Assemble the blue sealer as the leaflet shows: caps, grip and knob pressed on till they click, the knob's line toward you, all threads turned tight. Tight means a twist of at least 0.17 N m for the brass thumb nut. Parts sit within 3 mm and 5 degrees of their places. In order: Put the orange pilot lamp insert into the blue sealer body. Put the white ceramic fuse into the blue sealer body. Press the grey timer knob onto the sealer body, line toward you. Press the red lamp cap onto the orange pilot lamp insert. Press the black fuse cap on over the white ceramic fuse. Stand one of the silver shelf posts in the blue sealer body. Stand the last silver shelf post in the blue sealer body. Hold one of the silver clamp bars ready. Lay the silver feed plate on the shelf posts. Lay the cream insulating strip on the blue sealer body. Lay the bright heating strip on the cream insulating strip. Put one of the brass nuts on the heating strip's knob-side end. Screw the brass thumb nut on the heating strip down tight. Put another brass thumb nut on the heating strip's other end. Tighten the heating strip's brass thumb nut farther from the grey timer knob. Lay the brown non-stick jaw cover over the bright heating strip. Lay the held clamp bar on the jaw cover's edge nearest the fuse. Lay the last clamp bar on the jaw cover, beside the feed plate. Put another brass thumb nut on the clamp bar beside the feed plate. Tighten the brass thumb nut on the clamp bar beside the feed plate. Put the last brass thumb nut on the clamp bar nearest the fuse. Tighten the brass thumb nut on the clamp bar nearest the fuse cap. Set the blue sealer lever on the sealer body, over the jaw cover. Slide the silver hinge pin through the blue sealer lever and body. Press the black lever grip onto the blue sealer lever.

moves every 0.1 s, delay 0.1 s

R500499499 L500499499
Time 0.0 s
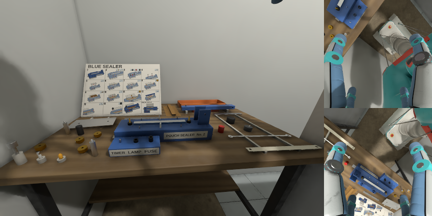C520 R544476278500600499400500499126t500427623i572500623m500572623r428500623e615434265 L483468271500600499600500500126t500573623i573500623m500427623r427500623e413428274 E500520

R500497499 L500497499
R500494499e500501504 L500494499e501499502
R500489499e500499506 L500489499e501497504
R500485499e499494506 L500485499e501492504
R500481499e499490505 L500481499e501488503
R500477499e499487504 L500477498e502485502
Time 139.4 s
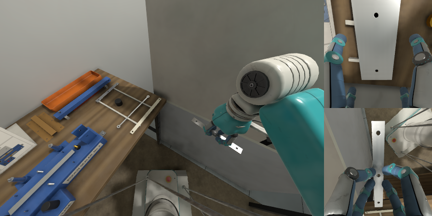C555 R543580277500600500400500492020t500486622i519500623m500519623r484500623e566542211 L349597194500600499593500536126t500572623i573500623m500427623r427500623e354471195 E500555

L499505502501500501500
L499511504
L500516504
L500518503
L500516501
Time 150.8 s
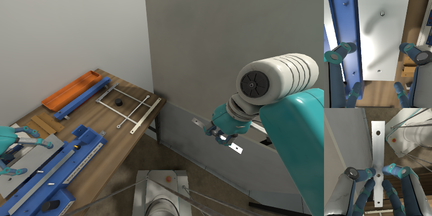C555 R543580277500600500400500492020t500486622i519500623m500519623r484500623e566542211 L397584265501600500405501470093t500554624i553500623m500447623r448500623e358493218 E500555

L541466524500475500500t500495500i488500500m500511500r512500500
L548473527500472500500t500493500i488500500m500512500r512500500
L552480529500471500500t500492500i488500500m500512500r512500500
L554486530500472500500t500491500i488500500m500512500r512500500
L554491530500473500500t500491500i488500500m500512500r511500500
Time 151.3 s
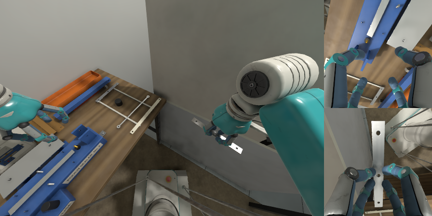C555 R543580277500600500400500492020t500486622i519500623m500519623r484500623e566542211 L424569280500600500432500427064t500543624i535500624m500466624r467500623e369508234 E500555

L555497530500474500500t500488500i494500500m500506500r506500500
L555501530500474500500t500487500i495500500m500505500r504500500
L555505530500474500500t500497499i496500499m500504499r504500499
L554510529500474500500t500495498i489500497m500510497r509500497
L552515528501474500500t500497499i497500499m500503499r503500499
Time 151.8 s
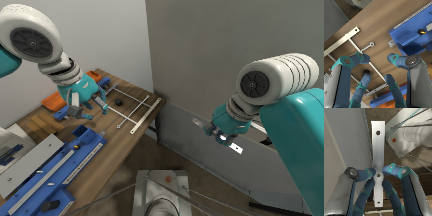C555 R543580277500600500400500492020t500486622i519500623m500519623r484500623e566542211 L453572297500600499474499403042t500531623i525500623m500476623r476500622e397523252 E500555

L551520527501474501500t500492498i494500498m500506498r506500498
L548526525501474501500t500498500i504500501m500496501r496500501
L545531523501476500500i499500500m500501500r500500501
L536535519501483499500t500501502i505500502m500495502r495500502
L527536515501490500500t500500501i503500501
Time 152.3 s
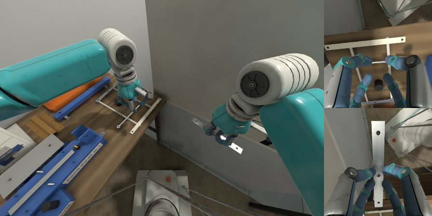C555 R543580277500600500400500492020t500486622i519500623m500519623r484500623e566542211 L477587311500600499518499402036t500527623i523500622m500477622r477500623e426527260 E500555

L518530510501495500500m500497501
L510522505501497500500
L504512502r499500500
hold
hold
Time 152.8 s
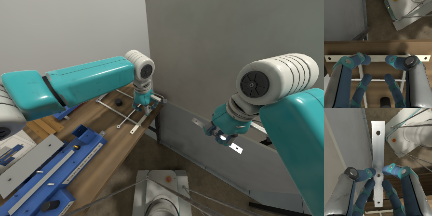C555 R543580277500600500400500492020t500486622i519500623m500519623r484500623e566542211 L483597314499600500523500403038t500526623i526500623m500474623r474500623e437525262 E500555

hold
L499504499
L499511499500501499500
L500515498
L500516499
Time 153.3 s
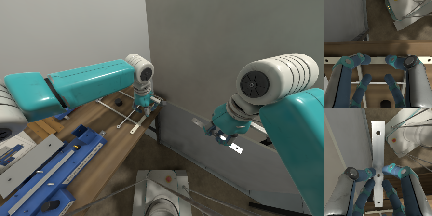C555 R543580277500600500400500492020t500486622i519500623m500519623r484500623e566542211 L483601314500600500523500403038t500526623i526500623m500474623r474500623e437526262 E500555

L500515499
L500511499
L500506499
hold
L500499500
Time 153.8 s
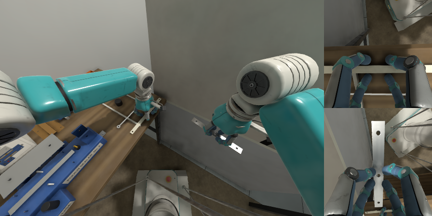C555 R543580277500600500400500492020t500486622i519500623m500519623r484500623e566542211 L483607314500600500523500403038t500526623i526500623m500474623r474500623e441525262 E500555

hold
hold
L501500499
L501502500
L501503500
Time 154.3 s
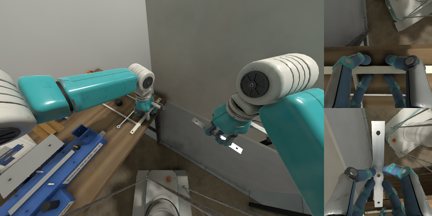C555 R543580277500600500400500492020t500486622i519500623m500519623r484500623e566542211 L483608314500600500523500403038t500526623i525500623m500475623r474500623e442525262 E500555

L500499499
Lm500499500
hold
hold
hold
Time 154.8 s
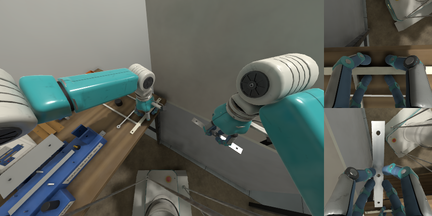C555 R543580277500600500400500492020t500486622i519500623m500519623r484500623e566542211 L483608314500600500523500403038t500526623i525500623m500474623r474500623e442525262 E500555

hold
L499497500500499501500i501500500
L499495500
hold
hold
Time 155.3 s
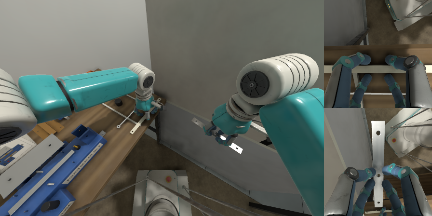C555 R543580277500600500400500492020t500486622i519500623m500519623r484500623e566542211 L483607314500600500524500403039t500526623i526500623m500474623r474500623e441525262 E500555

hold
L500499499t500495500i496500500m500505500r505500500
L501499498500501499500
Lt500495500i496500500m500505500r505500500
Lt500495500i495500500m500505500r506500500
Lt500495500m500505500r505500500
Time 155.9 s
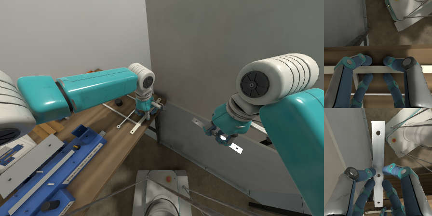C555 R543580277500600500400500492020t500486622i519500623m500519623r484500623e566542211 L483607313500600500523500403030t500521623i523500623m500478623r478500623e441525262 E500555

Lt500495500i495500500m500505500r506500500
Lt500501500i495500500m500501500r501500500
Lt500498499i498500499m500503499r504500498
Lt500494497i494500497m500508496r509500496
Lt500490496i489500495m500513494r514500494
Li489500495r513500494
hold
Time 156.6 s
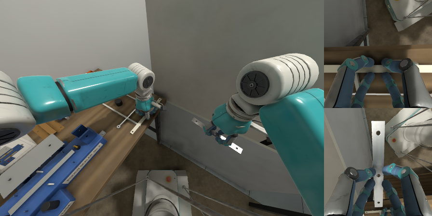C555 R543580277500600500400500492020t500486622i519500623m500519623r484500623e566542211 L483607314500600500523500403019t500517623i517500622m500484622r483500623e441525262 E500555

Lt500495498i495500498m500506498r507500497
Li493500497m500508497r508500496
L499499499t500494498i492500496m500509496r510500496
L499492498
L499482496
L497473487
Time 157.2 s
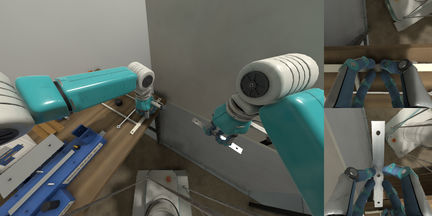C555 R543580277500600500400500492020t500486622i519500623m500519623r484500623e566542211 L483605313500600500523500403016t500514622i516500622m500485622r486500623e440525261 E500555

L493468476
L486465464500499500500
L480464457
L475467451
L471470448e459509466
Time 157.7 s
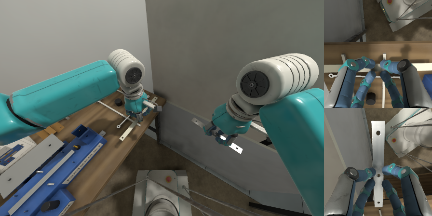C555 R543580277500600500400500492020t500486622i519500623m500519623r484500623e566542211 L476587297501600500523500403016t500514623i516500622m500485622r486500623e419534247 E500555

L466475447e458505464
L462479448499499500500e458502461
L460483448e458497457
L458486449
L455490450
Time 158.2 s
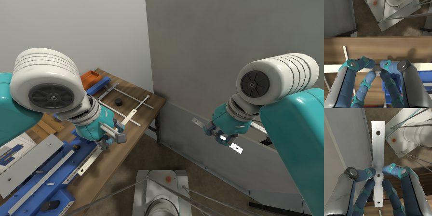C555 R543580277500600500400500492020t500486622i519500623m500519623r484500623e566542211 L459576271501600500523500403016t500514623i516500622m500485622r486500623e401535230 E500555

L453495452500499501500
L450499455
L448503459
L449509468
L451514479499500501500
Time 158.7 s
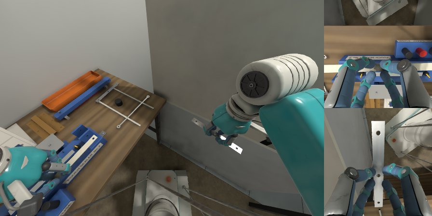C555 R543580277500600500400500492020t500486622i519500623m500519623r484500623e566542211 L431575244500600500524500403016t500514623i516500622m500485622r485500623e372515198 E500555

L458519494
L466521506
L477520514
L486516517
L494509512
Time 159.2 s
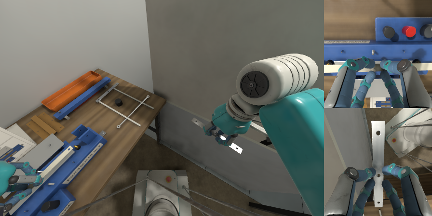C555 R543580277500600500400500492020t500486622i519500623m500519623r484500623e566542211 L413586245499600499525499403016t500514623i516500622m500485622r485500623e367508197 E500555

L498502505
hold
hold
hold
L500499500499500499500
L500500500498500497500
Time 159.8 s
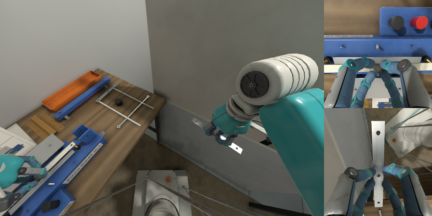C555 R543580277500600500400500492020t500486622i519500623m500519623r484500623e566542211 L412587248499600499524500403016t500514623i516500622m500485622r485500623e367508198 E500555

L499500501498500496500
L498501501497500496500
L498502501497500497500
L499502501498500498500
L500503500
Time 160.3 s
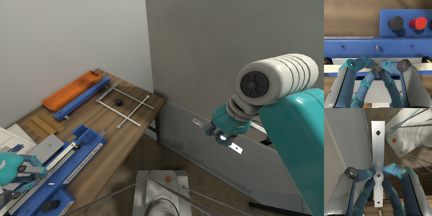C555 R543580277500600500400500492020t500486622i519500623m500519623r484500623e566542211 L411588248505600495524494403016t500514623i516500622m500485622r485500623e366507199 E500555

L500504500
L500504500
L500504500
L501504499
L501504499
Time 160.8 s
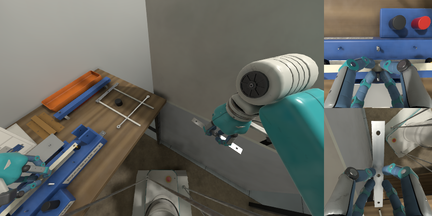C555 R543580277500600500400500492020t500486622i519500623m500519623r484500623e566542211 L411591248506600494524493403016t500514623i516500622m500485622r485500623e367509200 E500555

L500504499
L500504500
L500504500
L500504500
L500499500
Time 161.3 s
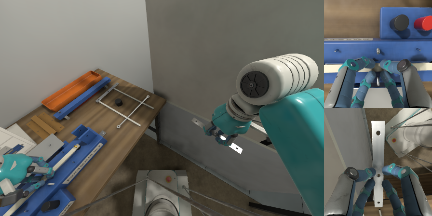C555 R543580277500600500400500492020t500486622i519500623m500519623r484500623e566542211 L411593248506600494524493403016t500514623i516500622m500485622r485500623e368510200 E500555

hold
hold
hold
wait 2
L500498499t500494497r510500495
Lt500498498i495500498m500505498r505500497
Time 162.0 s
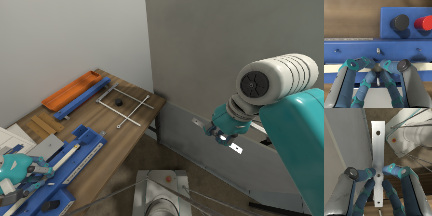C555 R543580277500600500400500492020t500486622i519500623m500519623r484500623e566542211 L412593248506600494524493403016t500514623i516500622m500485622r485500623e368510200 E500555

Lt500504500i502500500m500497500r497500499
Lt500508500i507500501m500492501r492500500
Lt500509501i508500501m500491501r491500501
Lm500492501r492500501
Lm500496501r496500501
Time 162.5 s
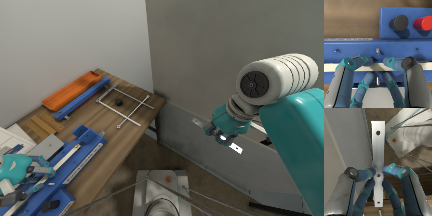C555 R543580277500600500400500492020t500486622i519500623m500519623r484500623e566542211 L412593248506600494524493403031t500522623i522500623m500478623r479500623e368509199 E500555

Li501500500m500499500r499500500
L500498500t500499500
L500492501t500499500
L499487501
L499490500
hold
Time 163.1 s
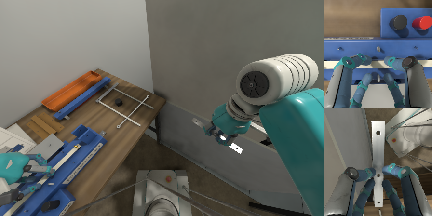C555 R543580277500600500400500492020t500486622i519500623m500519623r484500623e566542211 L411590248506600494524493403033t500523623i524500623m500477623r476500623e366508200 E500555

hold
hold
Lt500503501i503500501m500498501r496500501
Lt500515504i516500504m500486504r485500504
Lt500531504i541500502m500468504r459500502
Lt500539500i557500492m500458500r443500492
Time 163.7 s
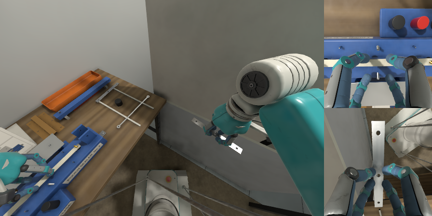C555 R543580277500600500400500492020t500486622i519500623m500519623r484500623e566542211 L411590248506600494524493403062t500538627i540500627m500463627r460500627e366508200 E500555

Lt500533496i550500487m500464496r450500487
hold
Lt500510497i513500492
Lt500504499i507500495r491500493
Lr493500494
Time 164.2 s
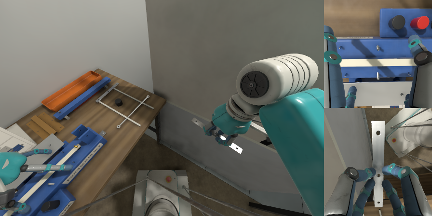C555 R543580277500600500400500492020t500486622i519500623m500519623r484500623e566542211 L411590248506600494524493403126t500572623i589500615m500428623r411500615e366508200 E500555

Li505500496r494500494
L504493504t500489500i506500495m500509500
L510484511500498500500t500487500m500512500
L519476523500494500500t500489500m500511500
L528473533500489501500t500492500m500511500r499500500
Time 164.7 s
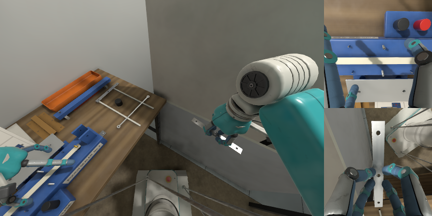C555 R543580278500600500400500492020t500486622i519500623m500519623r484500623e566542211 L415584253506600495528493404108t500561623i596500609m500439623r405500609e367510203 E500555

L536475542500486502500t500494500m500511500
L540480547500483502500t500495500m500511500
L543486549500481502500t500494500m500511500
L543491549501481502500t500494500m500511497
L544496550501481502500t500493500m500511494
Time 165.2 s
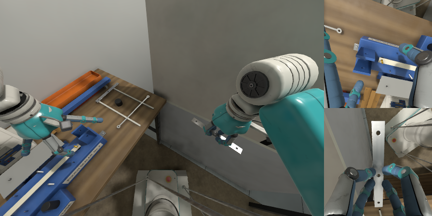C555 R543580277500600500400500492020t500486622i519500623m500519623r484500623e566542211 L436575278504600496556495418083t500551623i596500609m500455623r404500608e385527227 E500555

L543502549501482502500t500492499m500512490
L543507549501482502500t500492498m500512490
L543512548501482502500t500493496m500512493
L541518546502482502500t500491493m500511497
L539524544502481502500t500488490m500511499e549494533
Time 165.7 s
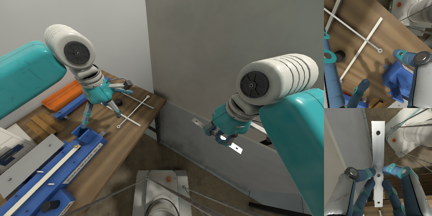C555 R543580277500600500400500492020t500486622i519500623m500519623r484500623e566542211 L459580305501600498581498442052t500539619i596500609m500473611r404500608e413531249 E500555

L535531540502483501500t500488492m500512500
L529536534502488501500t500491495m500505500
L521535525502493500500t500494499m500505500
L513529516501496500500t500495500m500503500
L506519508501498500500t500495500
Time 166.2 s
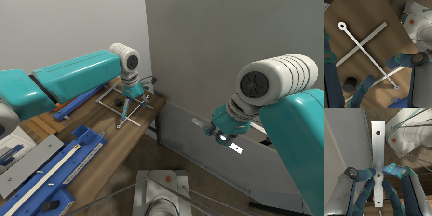C555 R543580277500600500400500492020t500486622i519500623m500519623r484500623e566542210 L473598321500600499592500460027t500525612i596500609m500484611r404500609e436525263 E500555

L502508502t500493500
hold
Lt500495500
Lt500500499m500502499
Lt500498498i499500501m500505497r502500502
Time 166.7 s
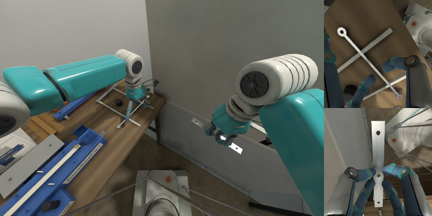C555 R543580277500600500400500492020t500486622i519500623m500519623r484500623e566542211 L473600322500600500592500460019t500517611i596500609m500485611r404500609e438524263 E500555

L499499499t500499499i500500499m500501499r501500500
L494501498t500497499i499500501m500503498r501500501
L489504496t500496498i496500503m500505497r504500503
L486507494t500499501i502500498m500497501r497500497
L485509494r497500497
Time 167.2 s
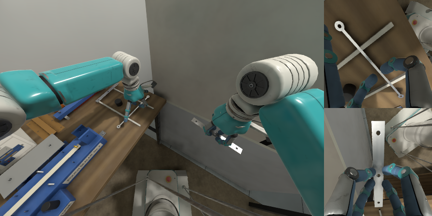C555 R543580277500600500400500492020t500486622i519500623m500519623r484500623e566542211 L470602321500600500592500460010t500514609i593500611m500490608r407500611e435526262 E500555

L489513495m500495503
L495515497
L499514499
L500511500
L500506500
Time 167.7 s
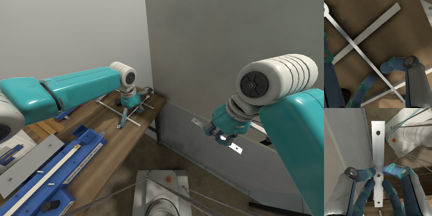C555 R543580277500600500400500492020t500486622i519500623m500519623r484500623e566542211 L467610319500600500592500460016t500515611i596500608m500485611r404500608e436526262 E500555

hold
hold
hold
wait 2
L500498498
hold
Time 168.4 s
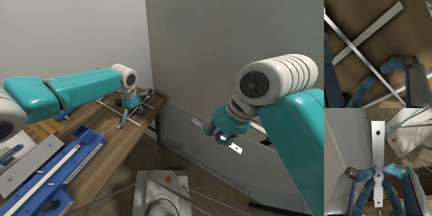C555 R543580277500600500400500492020t500486622i519500623m500519623r484500623e566542211 L467611319500600500592500460016t500515611i596500608m500485611r404500608e436526261 E500555

L500499499
hold
hold
hold
L500500500
L501501500
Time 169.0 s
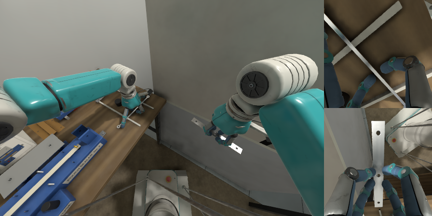C555 R543580277500600500400500492020t500486622i519500623m500519623r484500623e566542211 L467611319500600500592500460016t500515611i596500608m500485611r404500608e436526261 E500555

L501502500500500499500
L500499500500500500500
hold
hold
L500499499
hold
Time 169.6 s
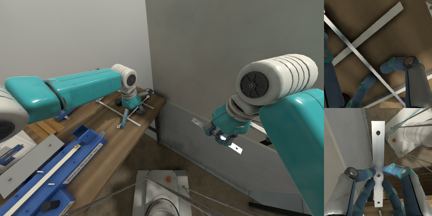C555 R543580277500600500400500492020t500486622i519500623m500519623r484500623e566542211 L467611320500600500592500460016t500514611i596500608m500485611r404500608e437525262 E500555

hold
hold
L500497498500500499500t500500501
L499496498
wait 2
L500498500
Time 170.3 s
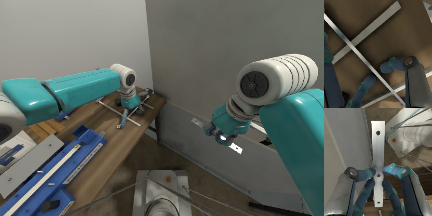C555 R543580277500600500400500492020t500486622i519500623m500519623r484500623e566542211 L467610319501600500592499460016t500515612i596500608m500485611r404500608e436526261 E500555

hold
Lt500495500m500504500
L500498500m500505500
L501498501501501501500t500495500m500505500
Lt500494500m500505500
Lt500495500m500505500
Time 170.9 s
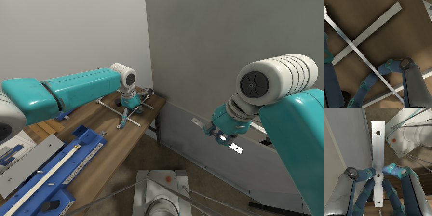C555 R543580277500600500400500492020t500486622i519500623m500519623r484500623e566542211 L467610320500600501591500460005t500508612i596500608m500490611r404500608e436526261 E500555

Lt500494500m500505500
Lt500498498i499500501m500503497r501500501
Lt500497496i495500504m500506494r504500503
Lm500507494r505500504
Lt500495497i495500504m500507496r505500504
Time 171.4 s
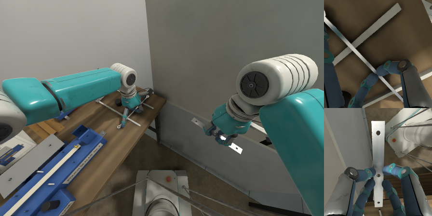C555 R543580277500600500400500492020t500486622i519500623m500519623r484500623e566542211 L467610320500600501591500460001t500506611i594500610m500492611r406500610e436526261 E500555

Li495500504r505500504
Li495500504r505500504
Li494500504r506500504
Lt500497498i501500499m500505498r497500498
Lt500498499m500503499r496500497
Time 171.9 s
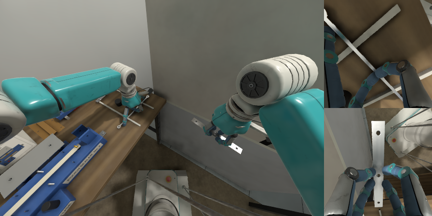C555 R543580277500600500400500492020t500486622i519500623m500519623r484500623e566542211 L467610320500600501591500459000t500504610i586500616m500493610r413500615e436526261 E500555

Lt500499500r496500497
Li504500497r498500498
Li504500497r498500498
Lr497500497
Li503500498m500502499r496500497
hold
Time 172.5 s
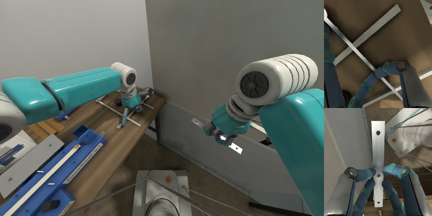C555 R543580277500600500400500492020t500486622i519500623m500519623r484500623e566542211 L467610320500600501591500460000t500504610i594500610m500493610r405500609e436526261 E500555

hold
hold
L499493498
L498483496
L497474488i501500499r499500499
L495470476
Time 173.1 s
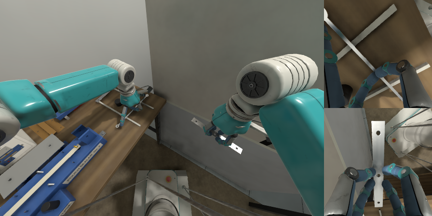C555 R543580277500600500400500492020t500486622i519500623m500519623r484500623e566542210 L467605318500600501591500459000t500504611i594500610m500493611r404500609e433527259 E500555

L493473473
L495485484i501500499r499500499
Li501500499m500501499r499500499
L501499500i501500499r499500499
Li501500499r499500499
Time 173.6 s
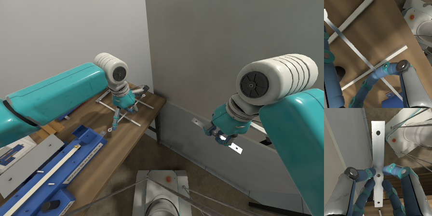C555 R543580277500600500400500492020t500486622i519500623m500519623r484500623e566542211 L464597310500600501591501459000t500504611i596500609m500493611r403500607e424532251 E500555

Li501500499
Li501500499m500502499
Li501500499m500501499
Li501500499 E496500
Li501500499 E478500
Li501500499 E448500
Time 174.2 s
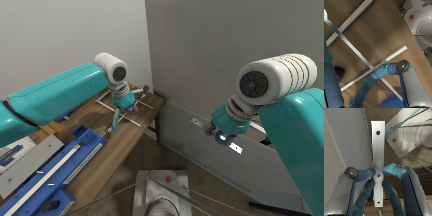C555 R543580278500600500400500491020t500486622i519500623m500519623r484500623e566542211 L464597310500600500592500460000t500504611i597500607m500493611r402500607e424532250 E499555

Li501500499 E413500
Li501500499m500501500 E385500
Li501500499 E370500
E370500
E386500
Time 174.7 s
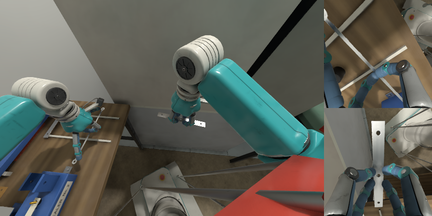C555 R512580292500600500418500443020t500486622i519500623m500519623r484500623e565542245 L428597281500600500599500510000t500504611i598500606m500492611r402500607e422532209 E470555

E417500
hold
hold
hold
hold
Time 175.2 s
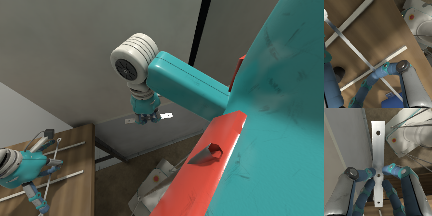C555 R488580291500600500443500418020t500486622i519500623m500519623r484500623e554542266 L413597252499600500590500544000t500504611i599500606m500492611r402500607e433532183 E450555

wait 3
E504500
E521500
E550500
Lm500501500 E584500
Lm500501500 E615500
